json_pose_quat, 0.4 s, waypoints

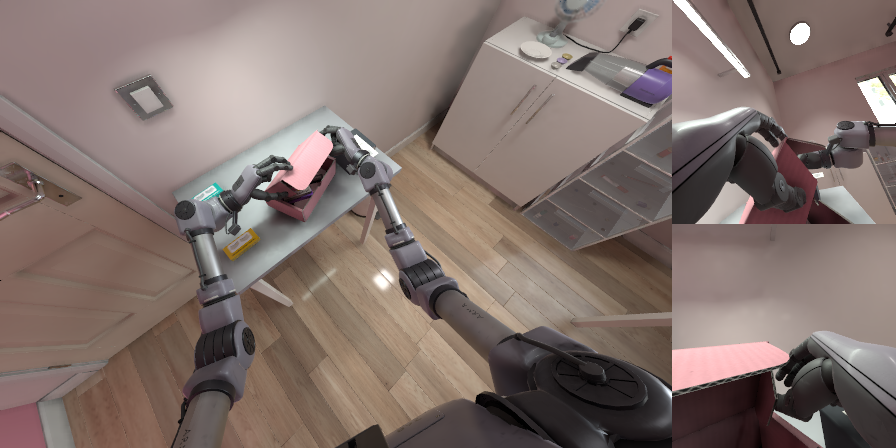R 742 -203 120, 61 67 -42, 75 -32 58, 18, tips 15 30 124, 22 63 125, 5 63 125, -11 40 66, -27 38 59. L 619 -48 153, -1 -90 -43, -36 41 -84, 69, tips 16 -7 124, 24 -90 125, 5 -93 125, -11 -40 63, -27 -38 57. Base. Camera 216 -25 668, 39 -17 -90, -41 -91 0
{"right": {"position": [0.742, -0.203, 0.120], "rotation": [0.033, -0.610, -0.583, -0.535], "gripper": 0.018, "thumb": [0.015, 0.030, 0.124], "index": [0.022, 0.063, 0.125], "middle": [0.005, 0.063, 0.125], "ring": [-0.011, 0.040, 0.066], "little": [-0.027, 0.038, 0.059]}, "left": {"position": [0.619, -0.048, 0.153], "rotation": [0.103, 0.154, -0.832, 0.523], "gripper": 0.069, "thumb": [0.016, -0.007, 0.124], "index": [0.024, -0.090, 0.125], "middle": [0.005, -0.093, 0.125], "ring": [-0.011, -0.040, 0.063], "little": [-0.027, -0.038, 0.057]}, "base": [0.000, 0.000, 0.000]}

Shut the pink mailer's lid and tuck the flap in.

{"right": {"position": [0.741, -0.209, 0.121], "rotation": [0.033, -0.611, -0.583, -0.535], "gripper": 0.023, "thumb": [0.016, 0.026, 0.124], "index": [0.022, 0.067, 0.125], "middle": [0.005, 0.067, 0.125], "ring": [-0.011, 0.040, 0.065]}, "left": {"position": [0.617, -0.048, 0.152], "rotation": [0.104, 0.150, -0.836, 0.517], "gripper": 0.068, "thumb": [0.015, -0.008, 0.124], "index": [0.024, -0.089, 0.125], "middle": [0.005, -0.091, 0.125], "ring": [-0.011, -0.040, 0.061], "little": [-0.027, -0.038, 0.055]}}
